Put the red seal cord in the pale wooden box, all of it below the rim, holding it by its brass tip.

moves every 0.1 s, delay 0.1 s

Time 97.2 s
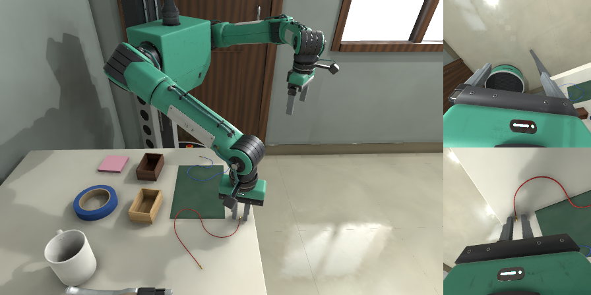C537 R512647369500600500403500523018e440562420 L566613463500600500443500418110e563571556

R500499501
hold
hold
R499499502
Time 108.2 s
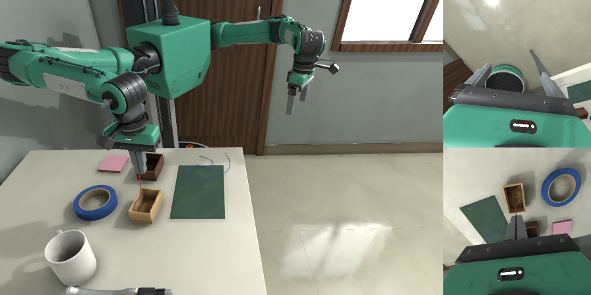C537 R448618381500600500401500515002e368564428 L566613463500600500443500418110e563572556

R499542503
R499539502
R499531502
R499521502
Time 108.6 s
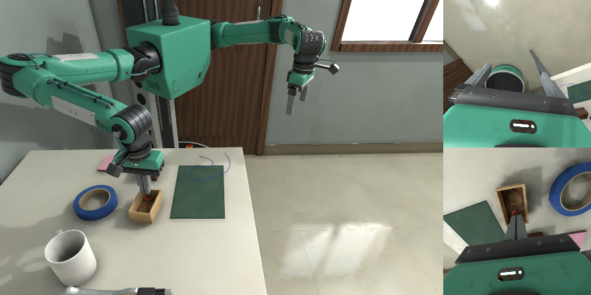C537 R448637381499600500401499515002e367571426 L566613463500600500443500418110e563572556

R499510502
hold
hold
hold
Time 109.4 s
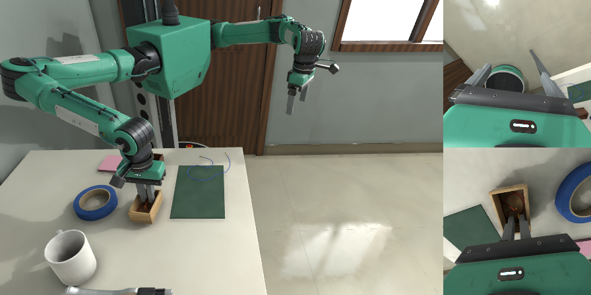C537 R448644381500600500401500515009e368573425 L566613463500600500443500418110e563572556

R499496502
R499487502
R499476501500500500505
R500462501
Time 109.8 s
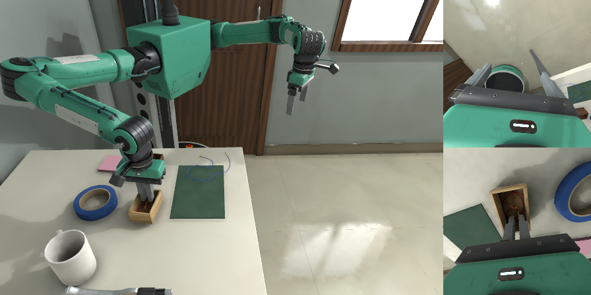C537 R448642381500600500401500515009e367573425 L566613463500600500443500418110e563572556

R500452501500500500524
R500448501
R500450502500500501507
R500461502
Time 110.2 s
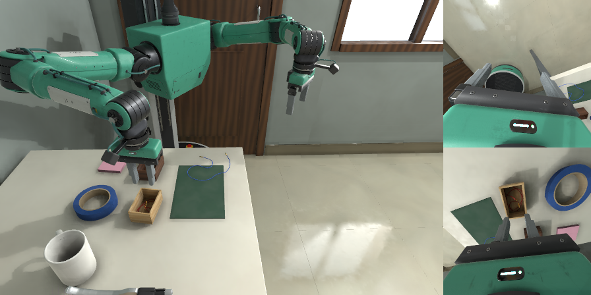C537 R448623381500600500401500514033e367566427 L566613463500600500443500418110e563572556

R499476501
R499489501
hold
hold
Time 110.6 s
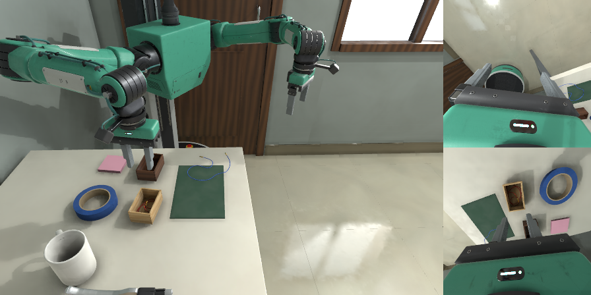C537 R448612381499600500401499515040e368561429 L566613463500600500443500418110e563572555

hold
hold
hold
hold
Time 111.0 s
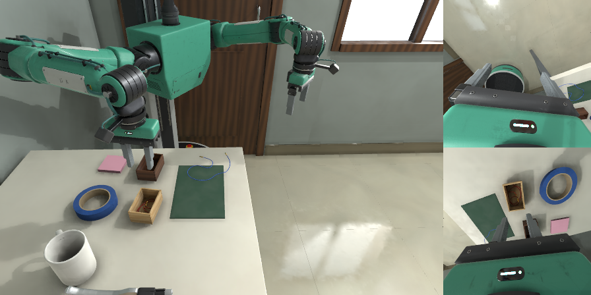C537 R448612381499600500401499515040e368561429 L566613463500600500443500418110e563572555

hold
hold
hold
hold
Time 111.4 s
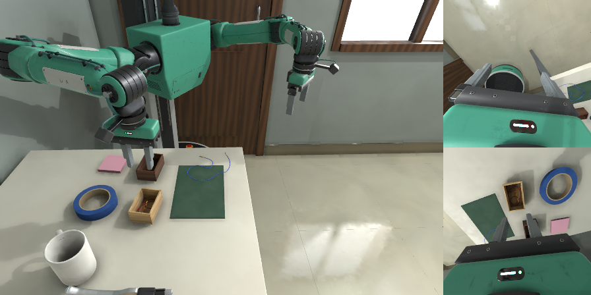C537 R448612381499600500401499515040e368561429 L566613463500600500443500418110e563572556

hold
hold
hold
hold
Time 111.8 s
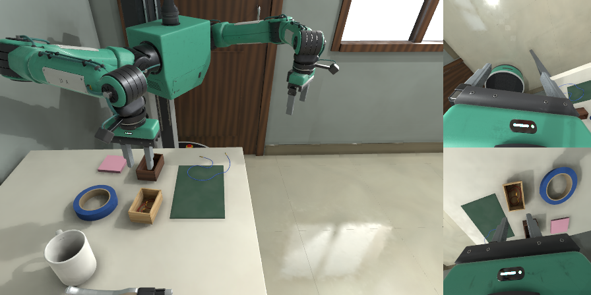C537 R448612381499600500401499515040e368561429 L566613463500600500443500418110e563572556

hold
hold
hold
hold
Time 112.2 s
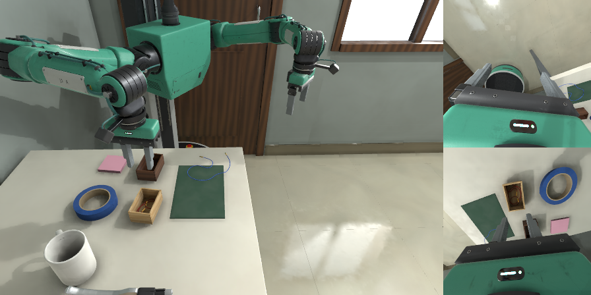C537 R448612381499600500401499515040e368561429 L566613463500600500443500418110e563572556

hold
hold
hold
hold
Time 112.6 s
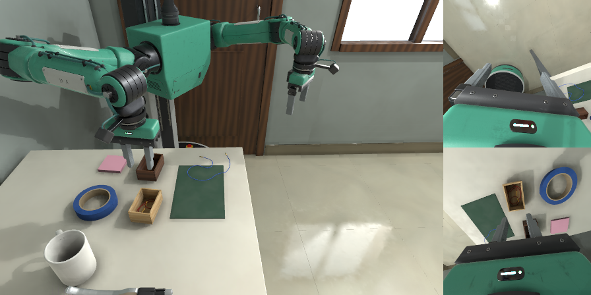C537 R448612381499600500401499515040e368561429 L566613463500600500443500418110e563572556

done
